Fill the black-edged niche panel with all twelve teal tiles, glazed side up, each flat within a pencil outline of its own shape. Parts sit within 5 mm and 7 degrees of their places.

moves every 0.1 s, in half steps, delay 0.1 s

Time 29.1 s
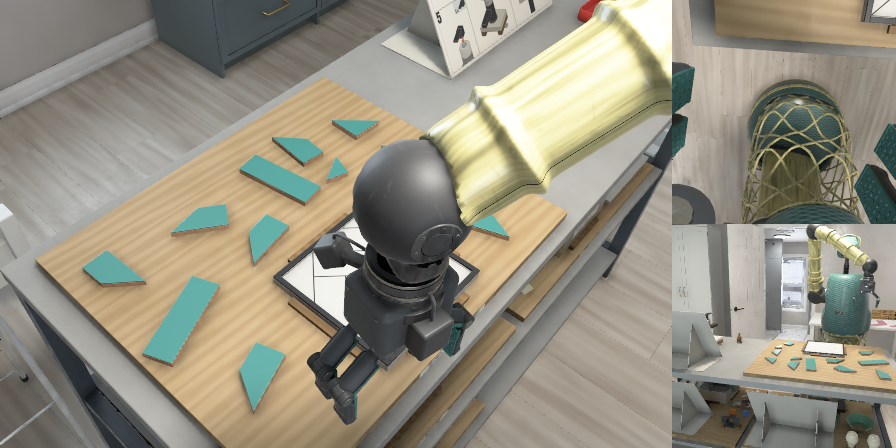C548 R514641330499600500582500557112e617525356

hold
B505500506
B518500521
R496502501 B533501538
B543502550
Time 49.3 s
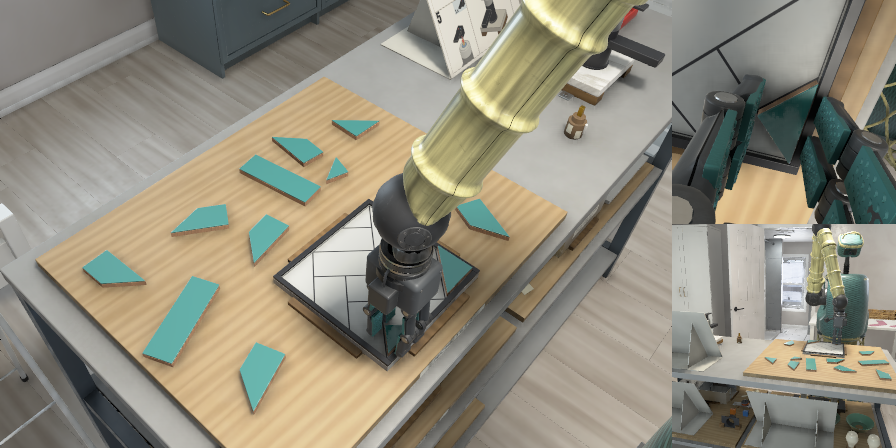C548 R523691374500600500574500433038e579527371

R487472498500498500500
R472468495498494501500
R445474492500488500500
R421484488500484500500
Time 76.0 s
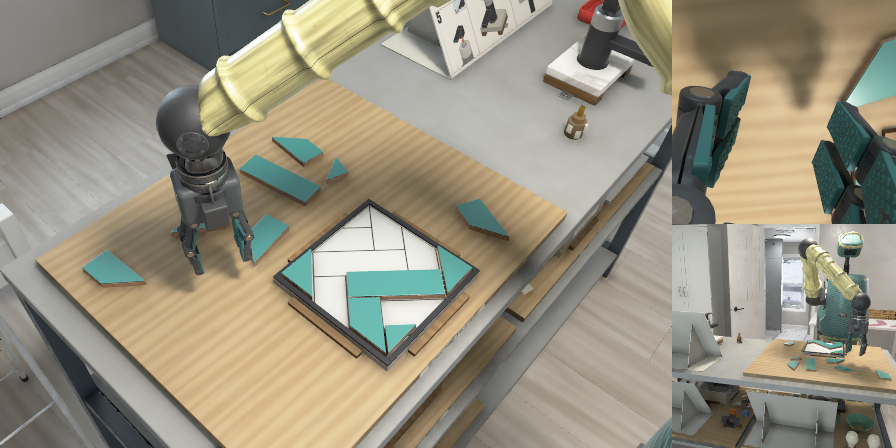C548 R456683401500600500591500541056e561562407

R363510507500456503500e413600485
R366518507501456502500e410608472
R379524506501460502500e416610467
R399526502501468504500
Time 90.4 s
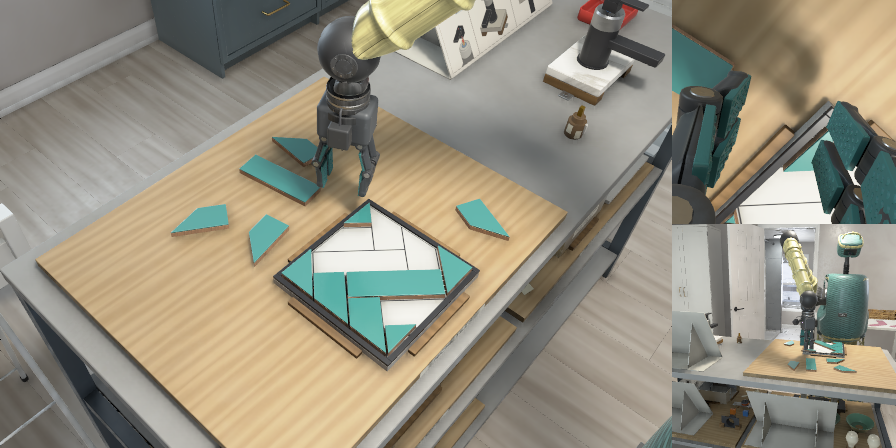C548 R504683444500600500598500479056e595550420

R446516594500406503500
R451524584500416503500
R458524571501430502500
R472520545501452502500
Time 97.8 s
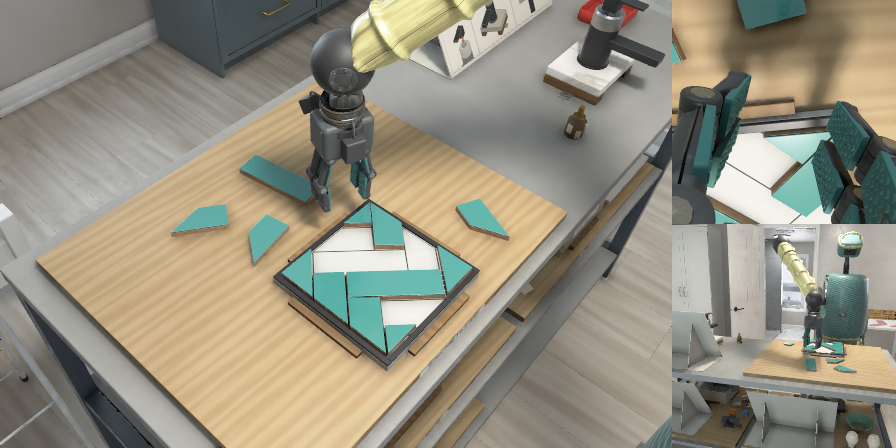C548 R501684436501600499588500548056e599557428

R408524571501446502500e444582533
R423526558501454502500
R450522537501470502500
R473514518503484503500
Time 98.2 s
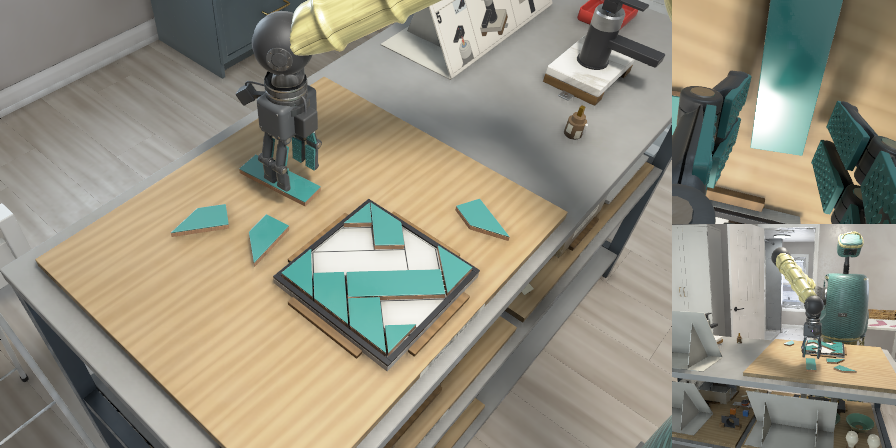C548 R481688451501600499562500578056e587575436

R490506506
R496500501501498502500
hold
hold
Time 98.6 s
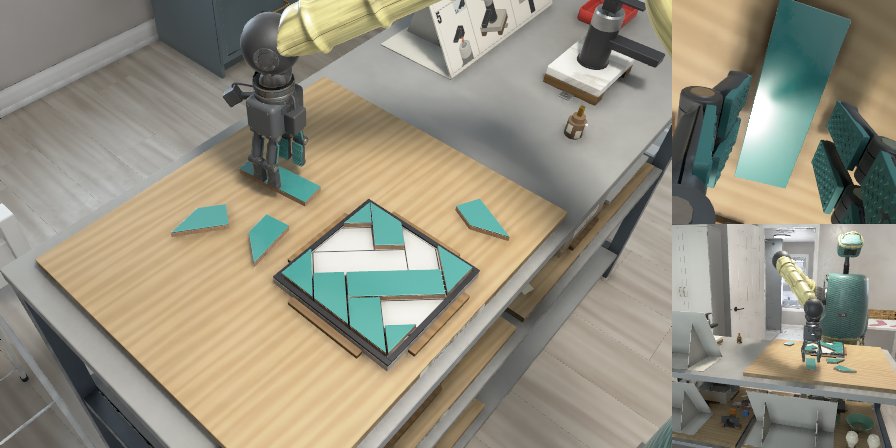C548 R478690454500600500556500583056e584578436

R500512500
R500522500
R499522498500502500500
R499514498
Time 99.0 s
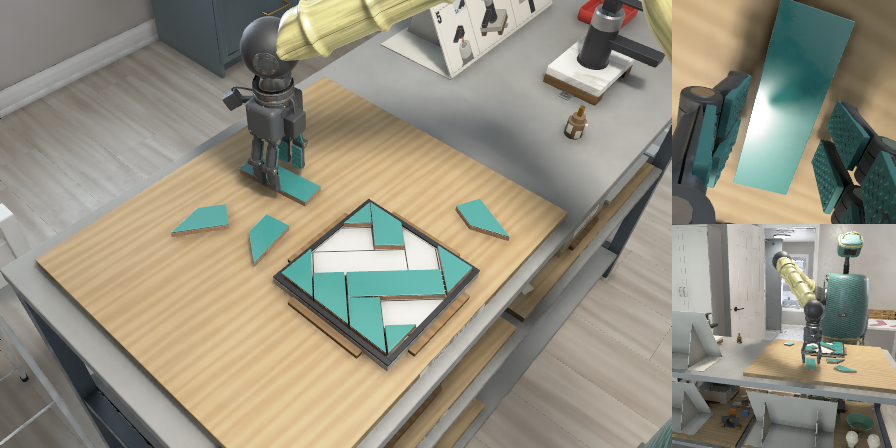C548 R478692454500600500556500583056e583579436

R500506500
R500502500
hold
hold
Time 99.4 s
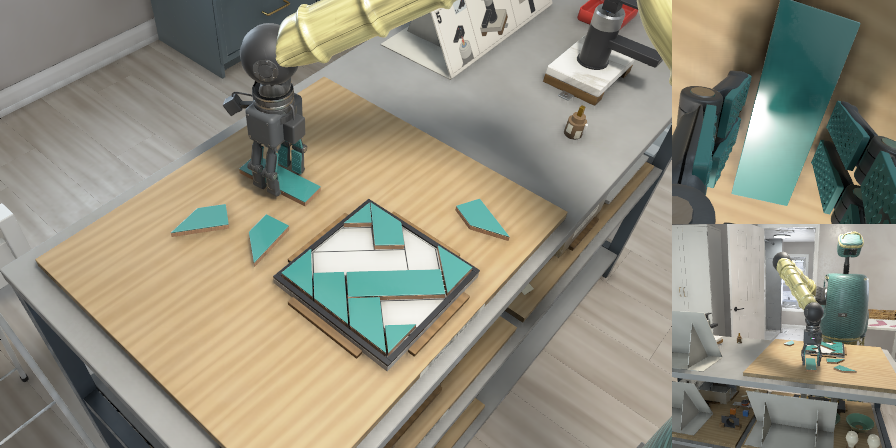C548 R478694454500600500557500582056e583580437

R500498500500500500480
hold
hold
hold
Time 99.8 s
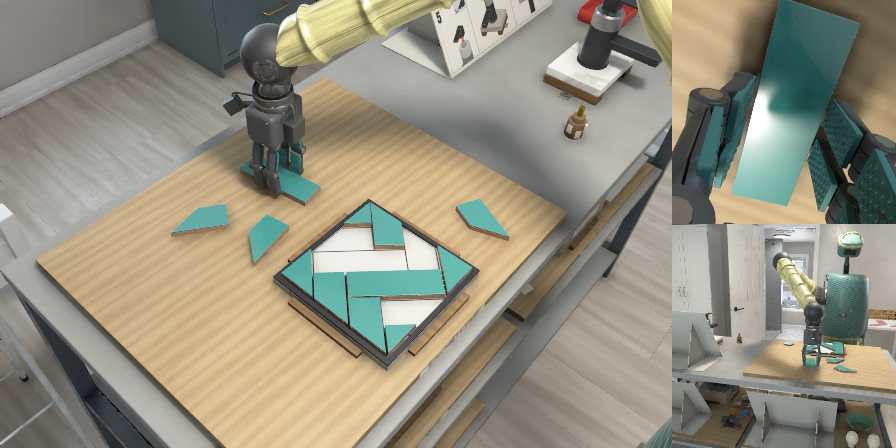C548 R478694454500600500557500582046e583580437

R500498500
R500486500
R502472496e514490501
R508456485500494500500
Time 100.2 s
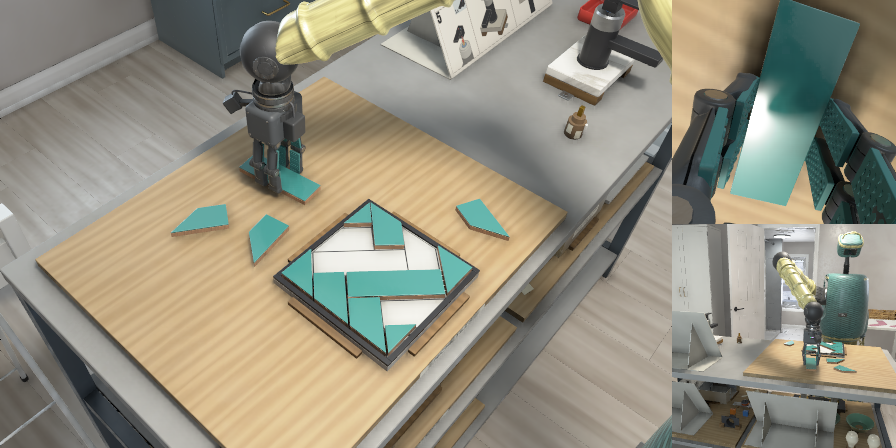C548 R478692454500600500557500582046e583580436

R521448469500488500500
R540454442500478500500
R557470419500468500500e556456497
R570486403500462500500e559462502
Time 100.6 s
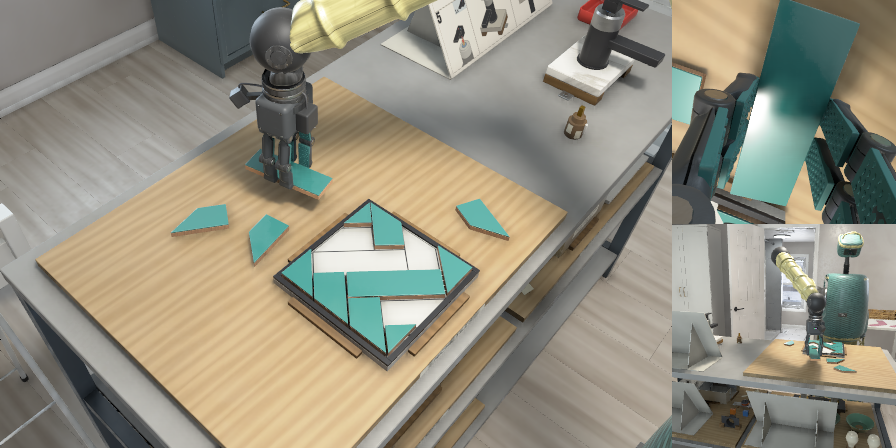C548 R484683445500600501546500589046e590572435

R576498395499458498500e555466500
R579506393499456498500e548470498
R576510392499458498500e541478499
R568514405499462498500e531484500
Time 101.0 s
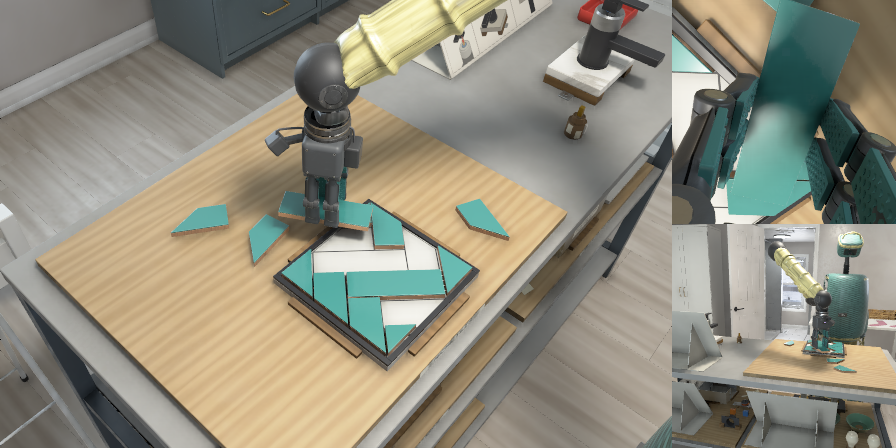C548 R500684423499600501516499599046e602564435

R556518421499468498500e520490499
R538516446497478497500
R519510470499490498500
R508504488499496498500
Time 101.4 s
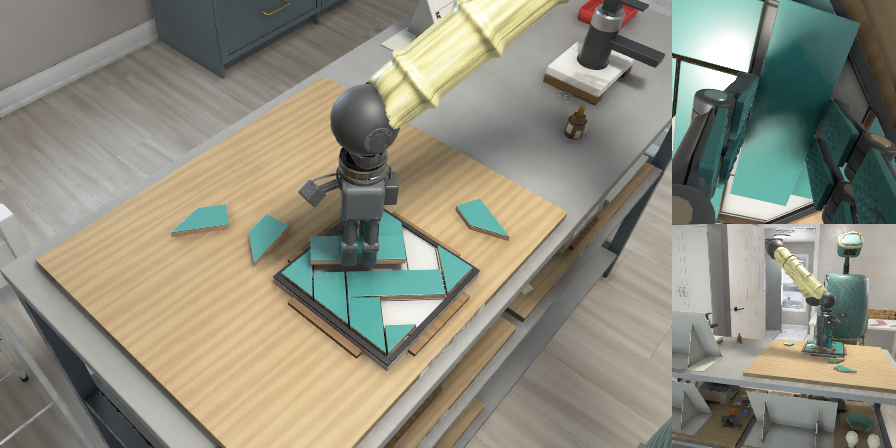C548 R511687408500600501496499600046e607561434

R503502497
hold
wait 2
R499500498
R499504498
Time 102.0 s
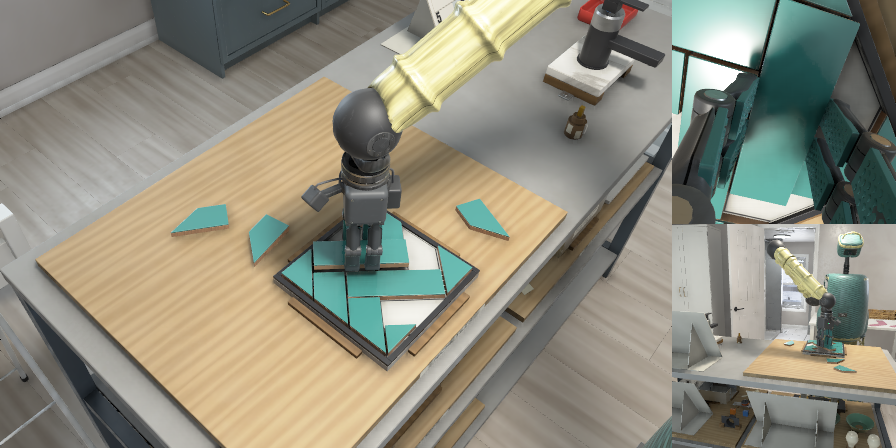C548 R511688407500600500495500600046e606561434

R500506500
R500506500
R499504498
R499504498
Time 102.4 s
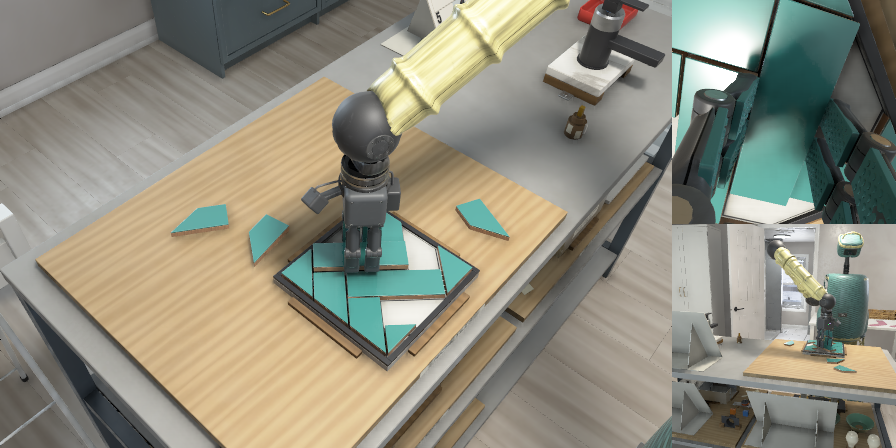C548 R511689407500600500495500600046e606562434

R500504500
R502504499
hold
hold
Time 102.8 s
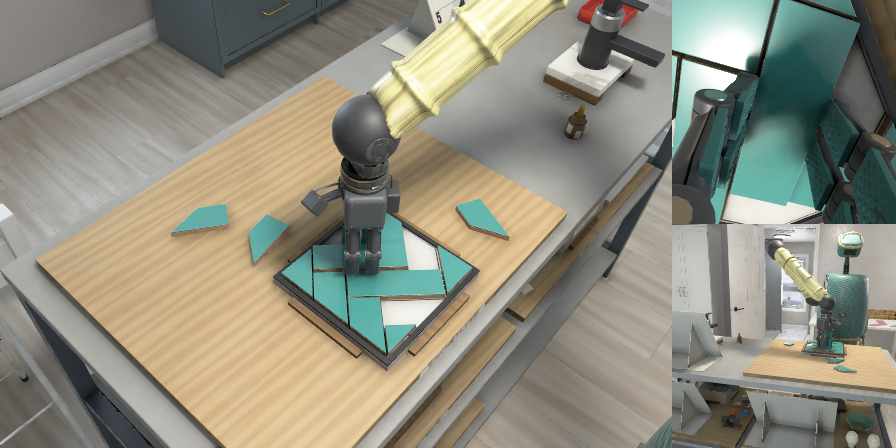C548 R511690407500600500495500600046e605562435

hold
R499500498500500500510
hold
hold
hold
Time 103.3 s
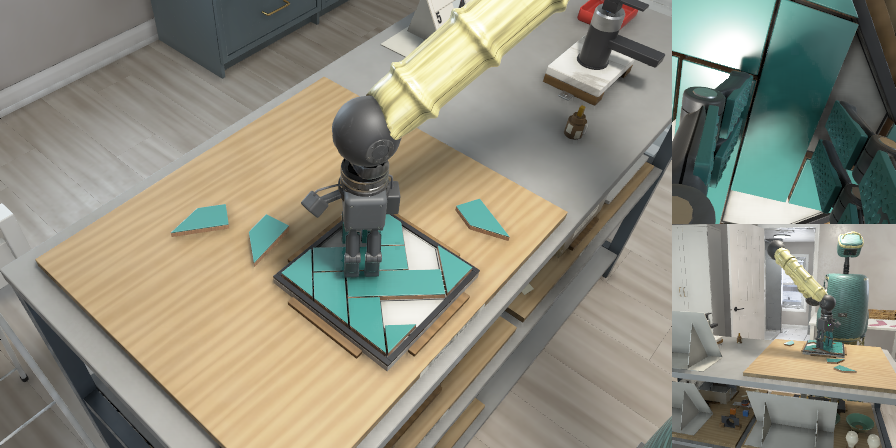C548 R511690407500600500495500600056e605562434

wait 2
R500492500
R498484501500498500500
R487474506500490500500
R469472513500478500500e501512510
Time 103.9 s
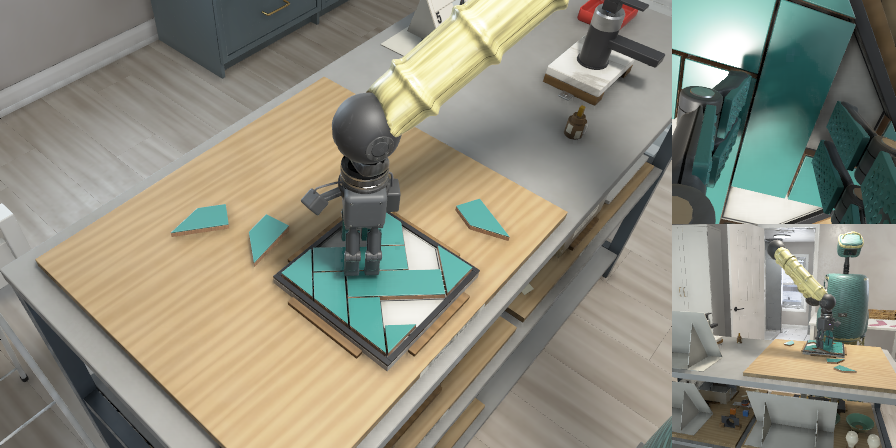C548 R511689407500600500495500600056e606562434

R443478525500458500500e484532519
R419490538498438501500e463550521
R400504546498426501500e444562521
R393514547501422502500e432572519
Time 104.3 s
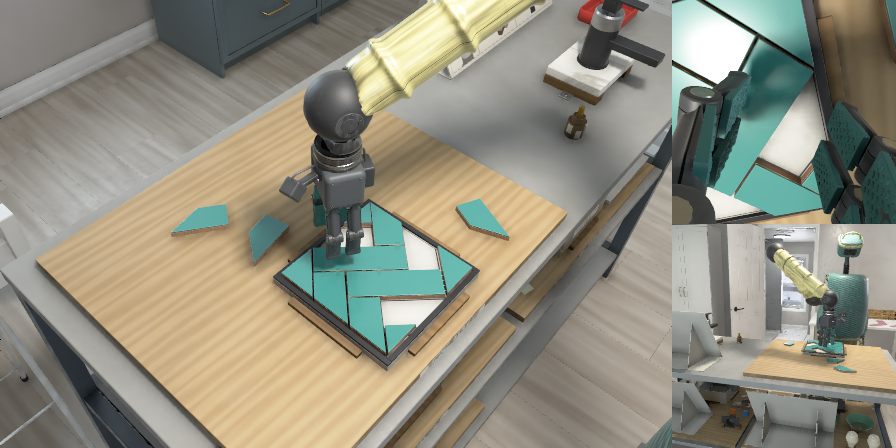C548 R499684413500600500465500594056e602568437

R400522543501426502500e432570513
R418526536501438502500e443562507
R447522524501460502500
R471514512501478502500
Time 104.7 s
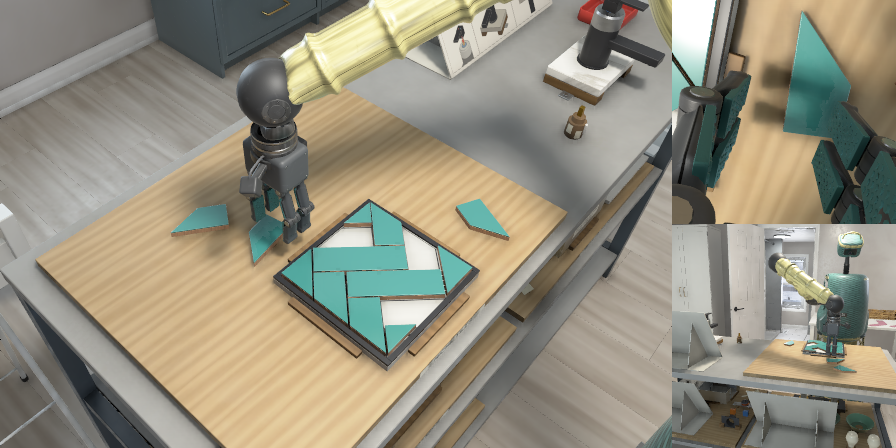C548 R479688422501600500422501563056e588583440

R487504503
R497502500
hold
hold
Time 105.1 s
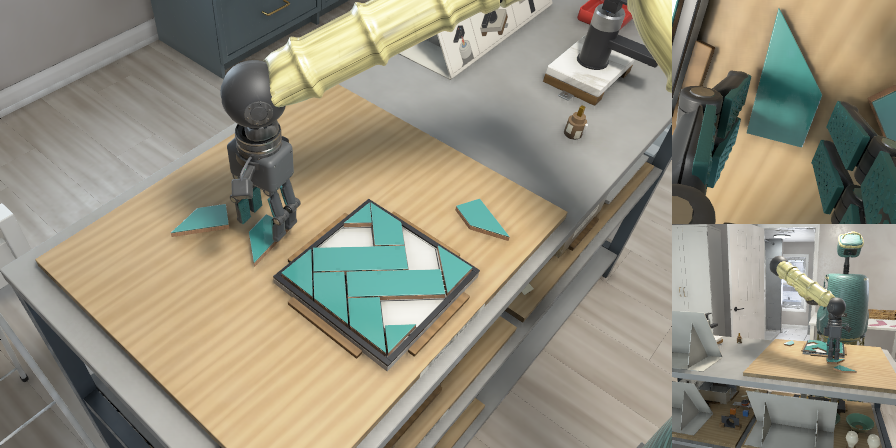C548 R475690424500600500416500555056e585586440

R499512498
R499524498
R499524498
R500516500
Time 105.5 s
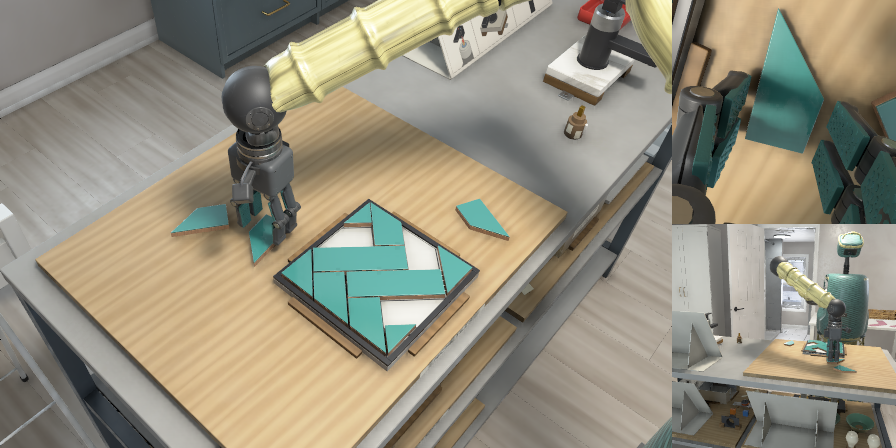C548 R475692424500600500416500555056e584587440

hold
hold
hold
R500500500500500500480
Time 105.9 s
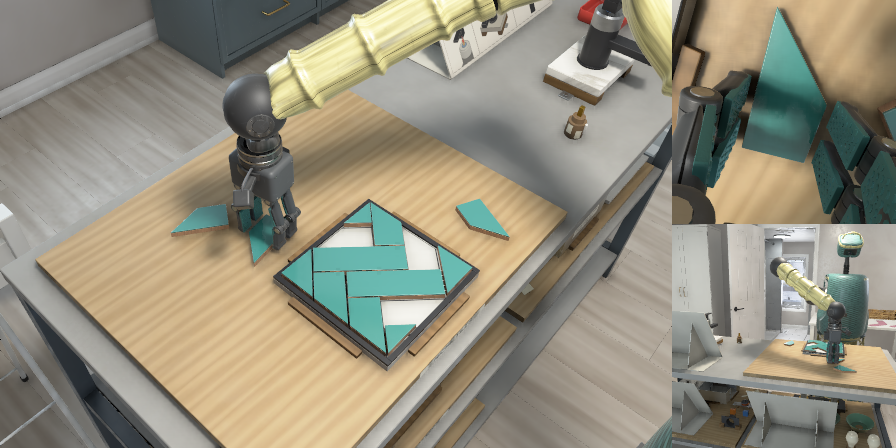C548 R475695424500600500416500555056e584587441

hold
hold
hold
hold
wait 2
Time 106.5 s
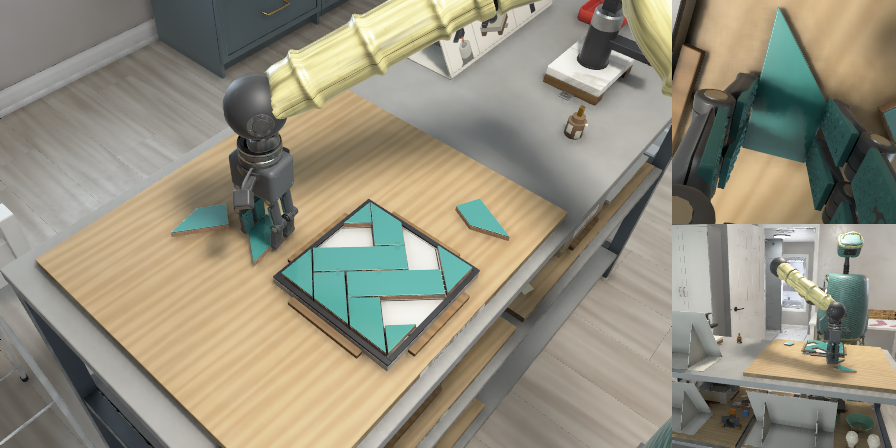C548 R475695424500600500416500555046e584587441

hold
R499492498
R499478498
R507462499500504500500e517484501
R520450496500514500500
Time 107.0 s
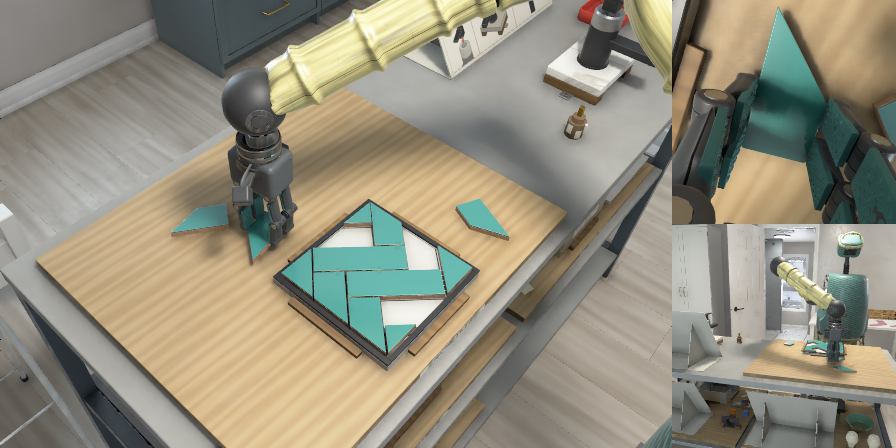C548 R475692424500600500416500555046e584586440

R542452493500532500500
R569464491500554500500
R590484488500570500500e572450501
R602500486499578498500e575454501
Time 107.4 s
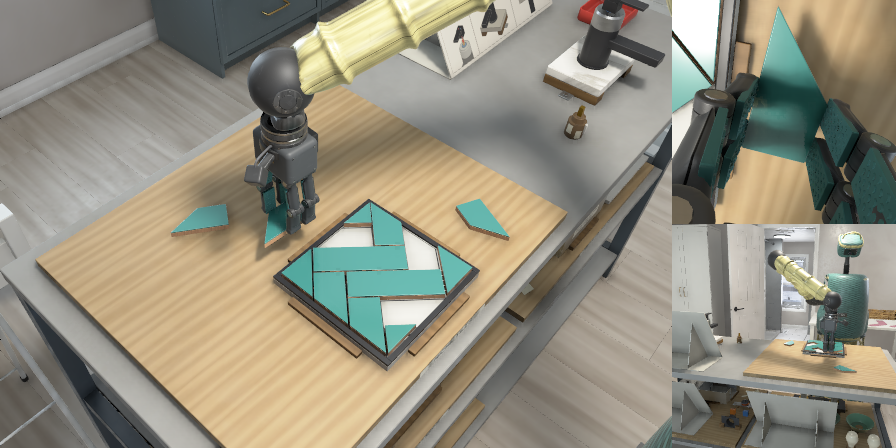C548 R486683422499600501437499578046e593577440

R600514488499576498500e566458496
R589518487499568498500e554462493
R566516488499552498500e536474493
R539512496499532498500
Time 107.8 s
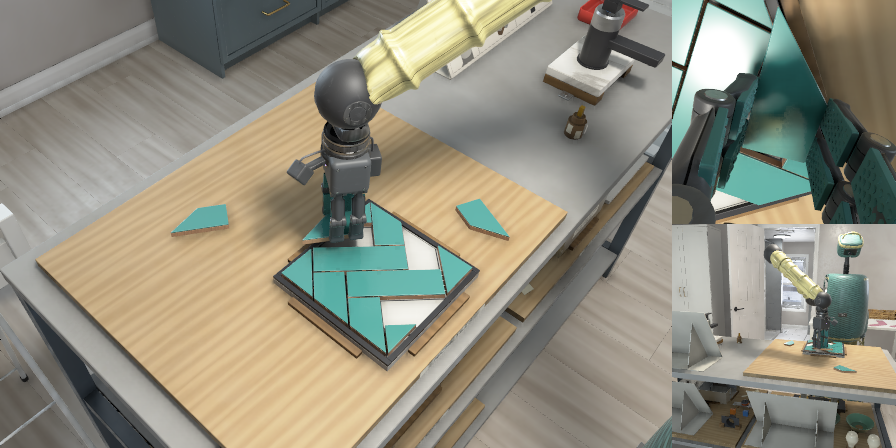C548 R506686419499600500485499599046e608568439

R517510498499516498500
hold
hold
hold
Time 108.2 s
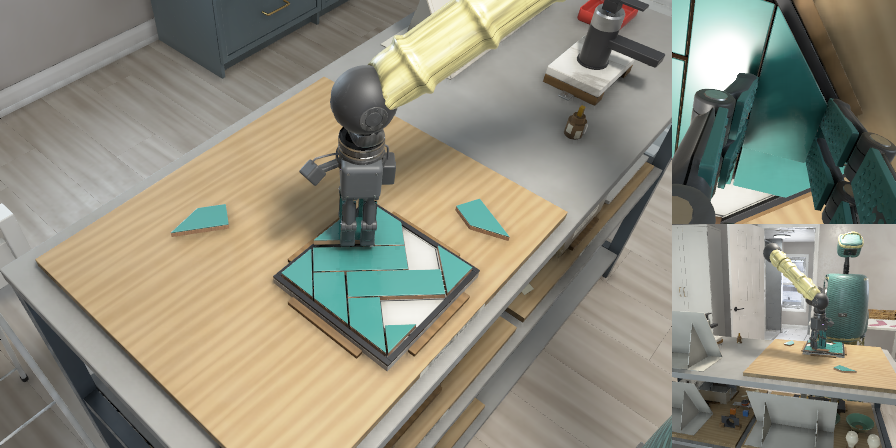C548 R510688419499600500496500600046e611566439

hold
R500500500
R502502499502498499500
R502506499
R499510498
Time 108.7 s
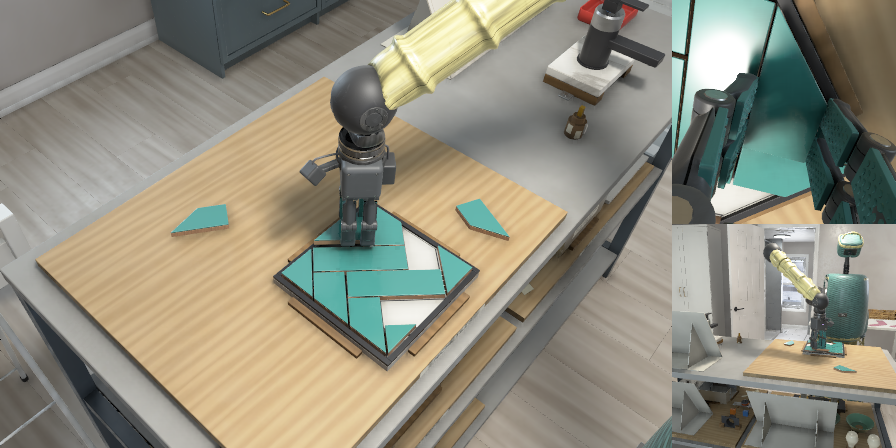C548 R510688419500600500496500600046e610566439

R499510498
R500506500
hold
R500500500
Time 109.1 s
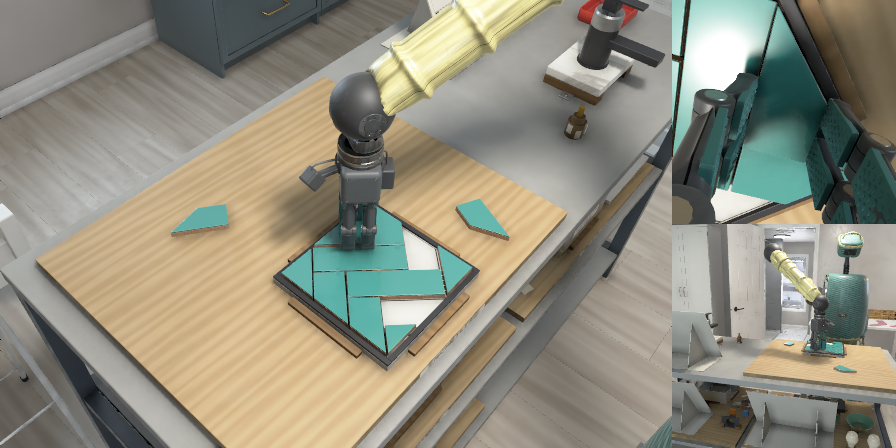C548 R510690419500600500495500600046e609566439

hold
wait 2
R502500499500500500510
hold
hold
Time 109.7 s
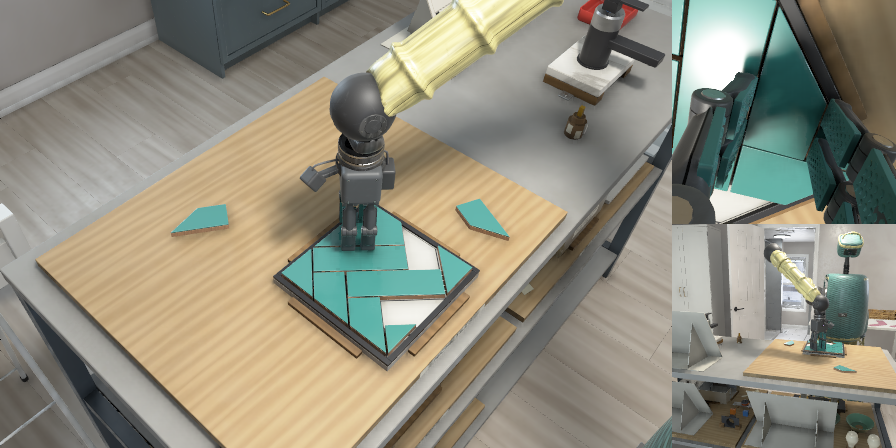C548 R510690419500600500495500600054e609566439

R499498498
hold
hold
R500500500
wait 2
R500492500
R497484500
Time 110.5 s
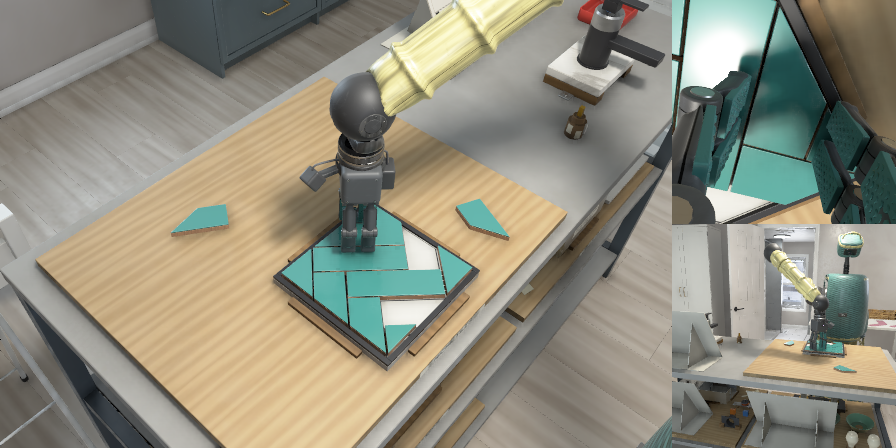C548 R510690419500600500495500600056e609566439

R483476502
R463472506500498500500e486504499
R430478513500494500500e457516500
R401488519500492500500e428526493
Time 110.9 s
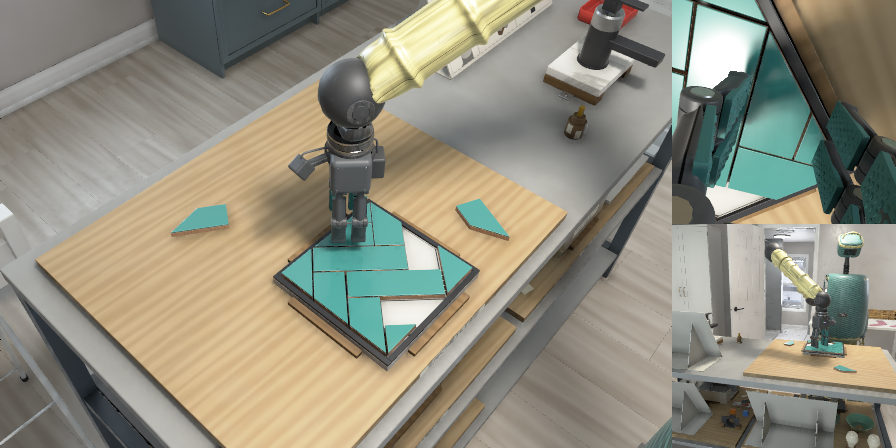C548 R504685420500600500494500600056e608566438

R376496522500490500500e407536487
R368500524500488500500e398546485
R366508525500488500500e394552481
R366516525500490503500e393558476
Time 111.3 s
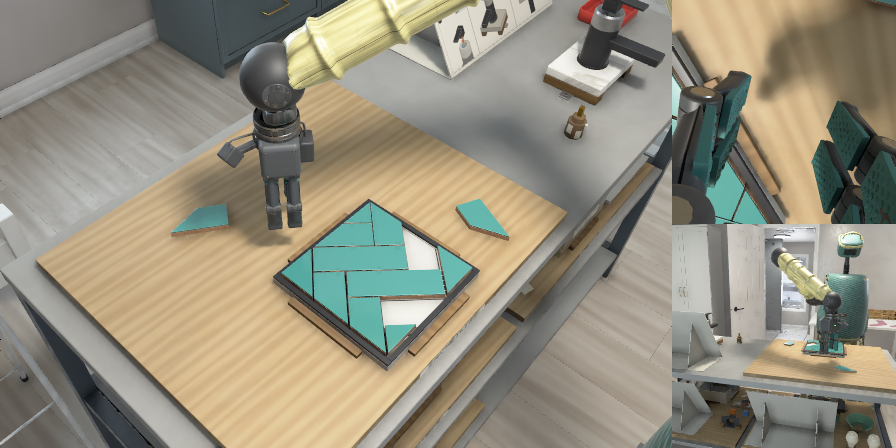C548 R478684425501600500486500599056e589573436

R378524520500492503500e403562476
R399526518503492503500e420556477
R434522512503494503500
R466514506
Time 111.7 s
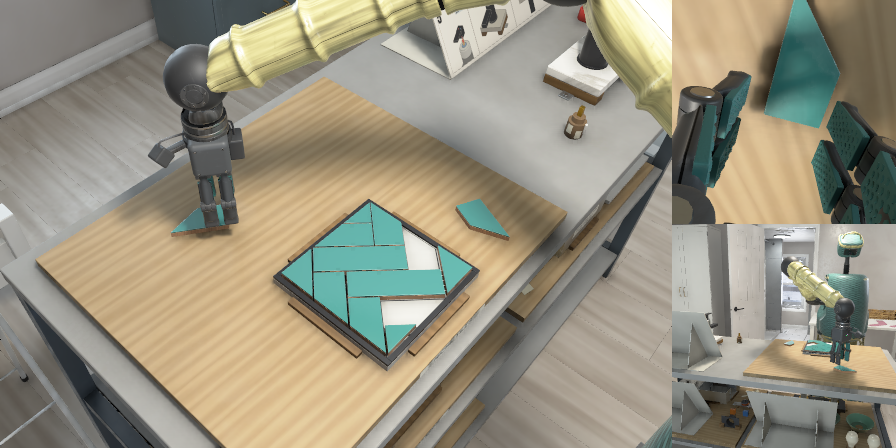C548 R454688430501600499480501598056e568587431

R489508502
hold
R500500500
hold
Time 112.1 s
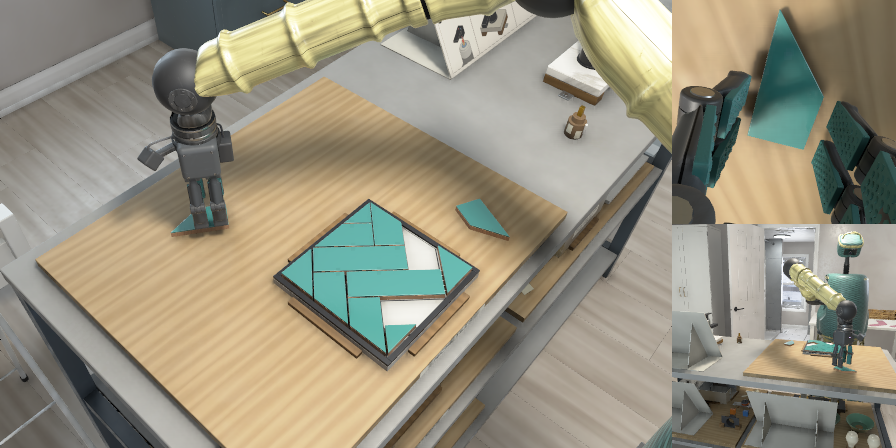C548 R451690430500600500479500598056e564590429

R500502500
R500510500
R500520500
R500522500
R500516500
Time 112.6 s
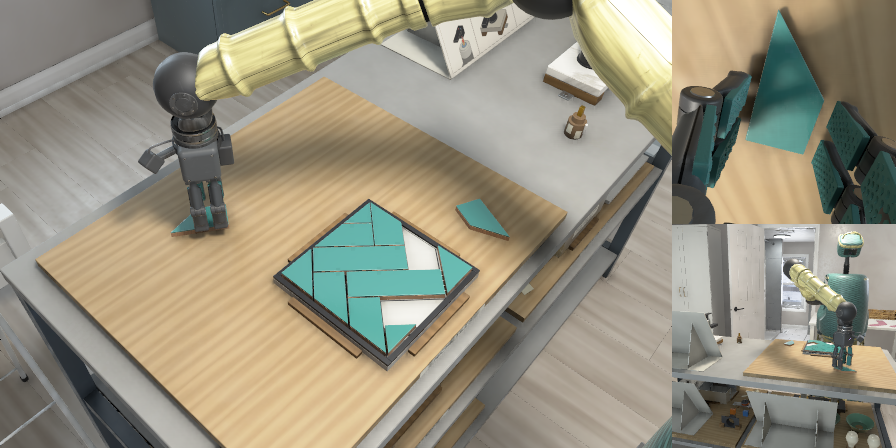C548 R451692430499600500479500598056e564590429

hold
hold
R499500498
hold
hold
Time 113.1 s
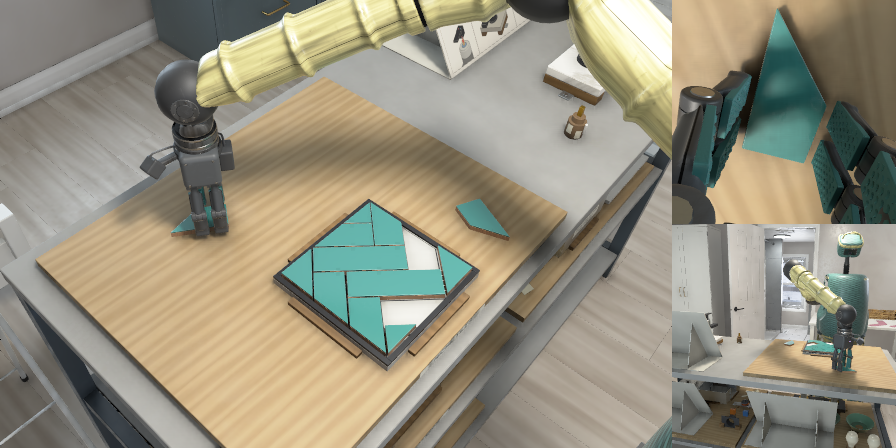C548 R451694430499600500479500598056e563591429

hold
R502498499500500500480
hold
R500500500
hold
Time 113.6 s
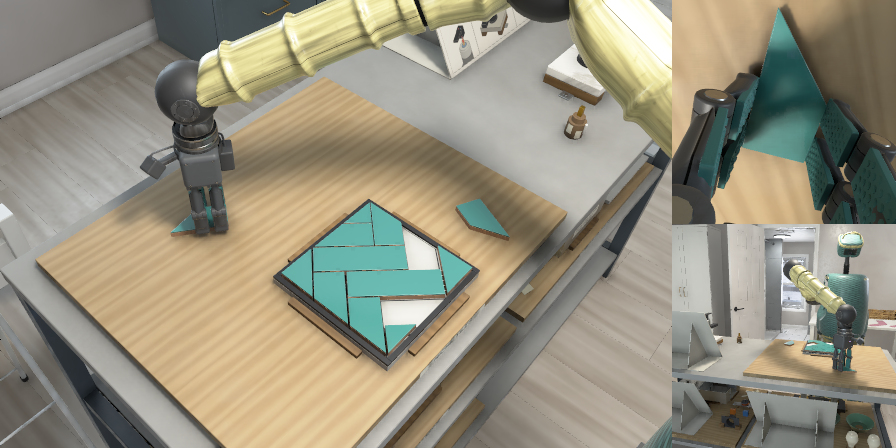C548 R451694430500600500479500598046e563591429

R500492500
R500480500
R507464496500504500500e514480501
R523450493500512500500e527466503
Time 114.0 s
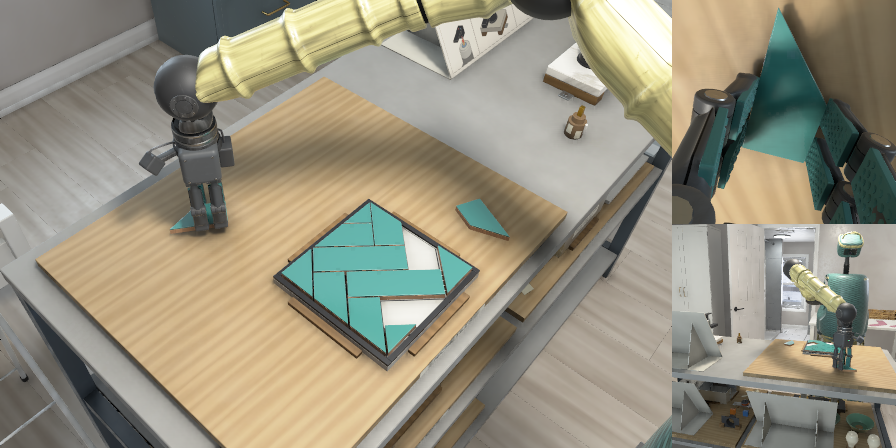C548 R451692430500600500480500598046e564590429

R551450488500528500500e546446505
R584464478500548500500e566430506
R607480471499564498500e578422505
R623490468499572498500e582418498
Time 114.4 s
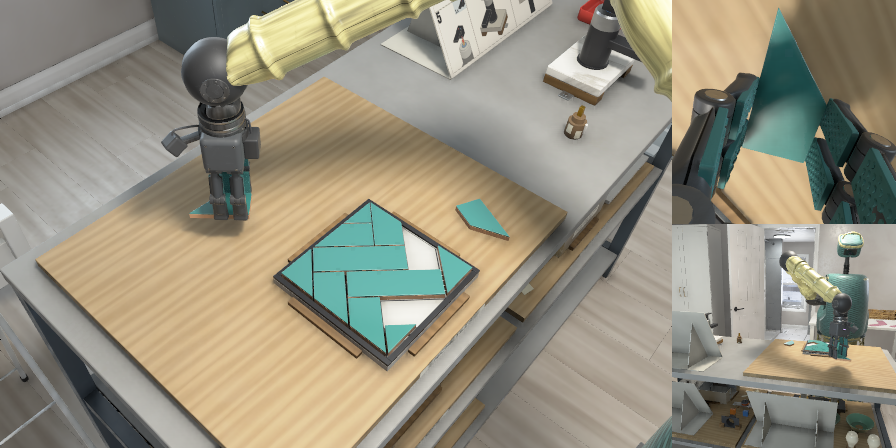C548 R465683427499600501507499600046e574579430

R629496469500576497500e582418491
R632498466499576498500e579420482
R630498467497576497500e574422473
R633500468497576497500e572424464
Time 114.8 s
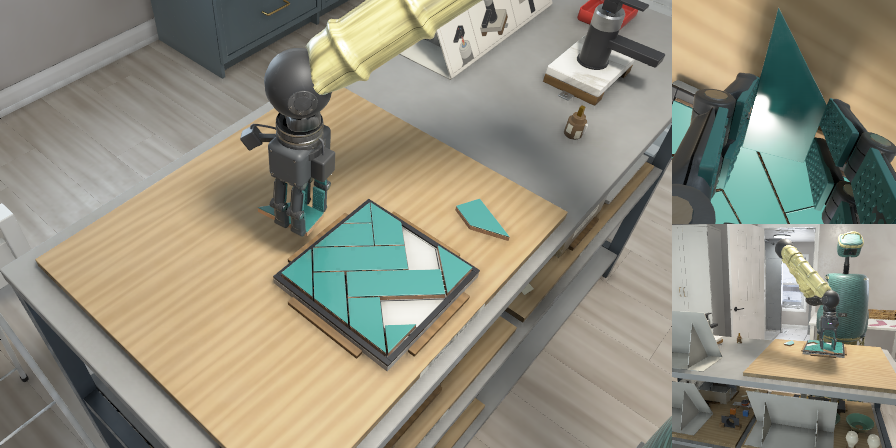C548 R492683420498600501559500581046e591561428

R630504467500576497500e566426457
R630508467500576497500
R620512468499572498500
R606516473499564498500
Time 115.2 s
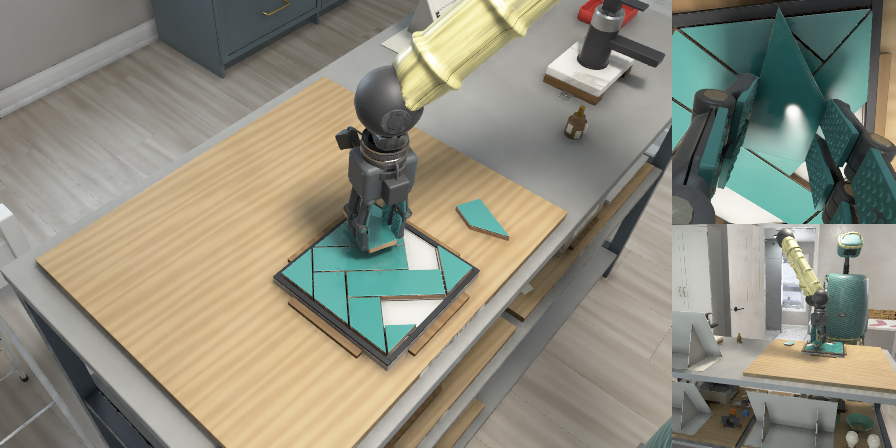C548 R520684413498600501593501537046e606544419

R580518479500548497500e514464461
R548514488500528497500e504482480
R523510496499514498500e498492491
R507504499e497498497
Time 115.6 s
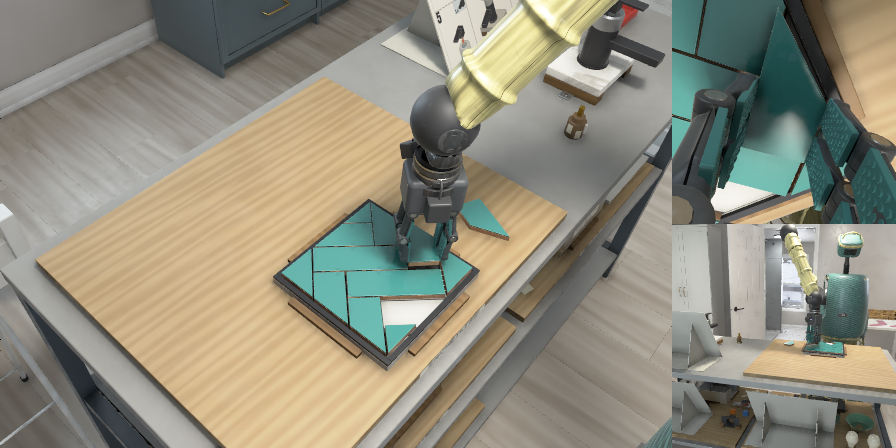C548 R535687410499600501600501507046e610536410

Re499500498
hold
hold
R500500500
R500502500
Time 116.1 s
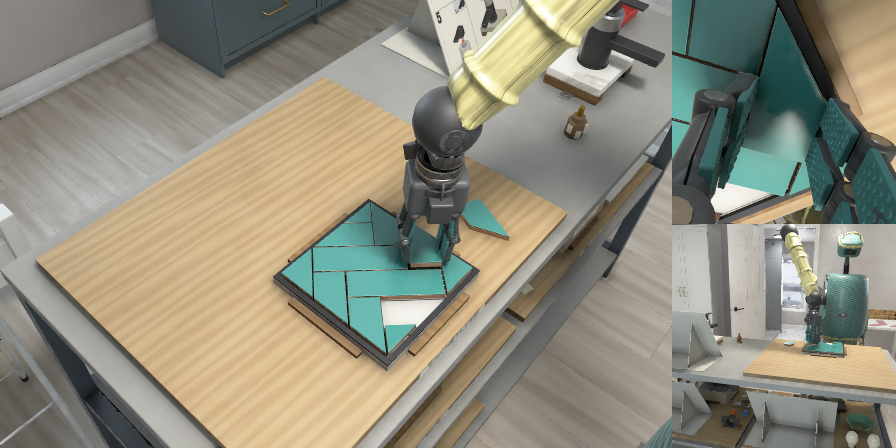C548 R535688410499600500600501506046e610535410

R500506500
R500508500
R500508500
R500506500
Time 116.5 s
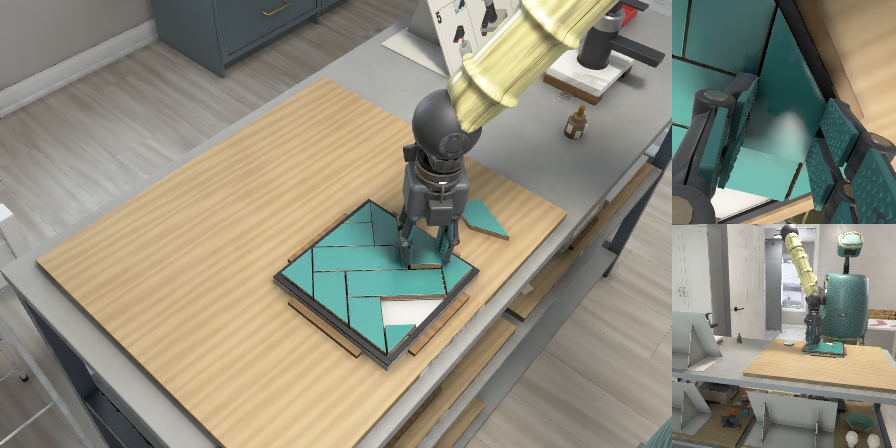C548 R535689410499600500600501506046e609536410

R500504500
hold
hold
hold
R499500498502498499510
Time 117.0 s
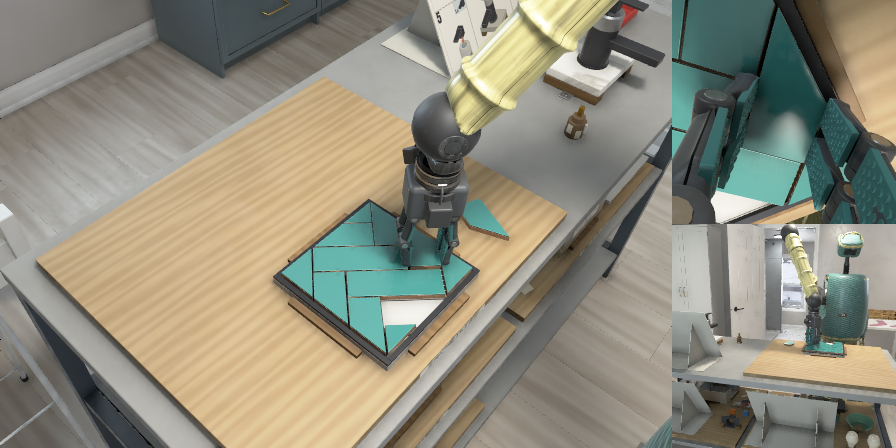C548 R535690410499600500600501506046e608536410

hold
R499498498500500500500
R502498499
hold
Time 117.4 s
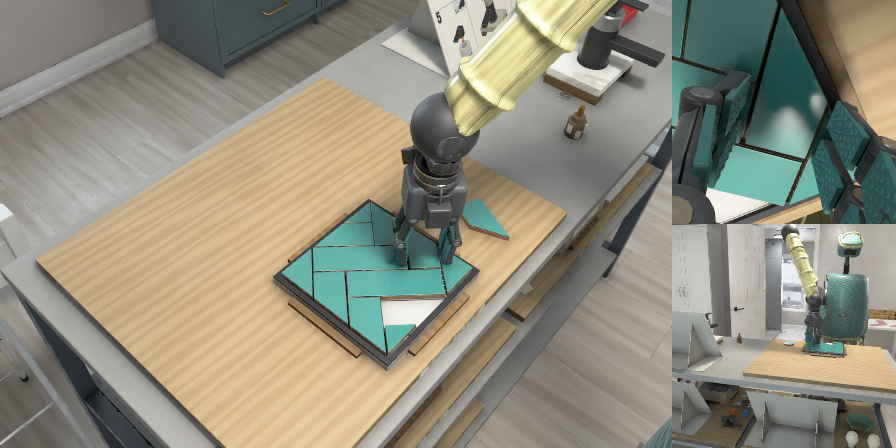C548 R535690410500600501600500506056e608536410

R500500500
hold
hold
hold
R500492500
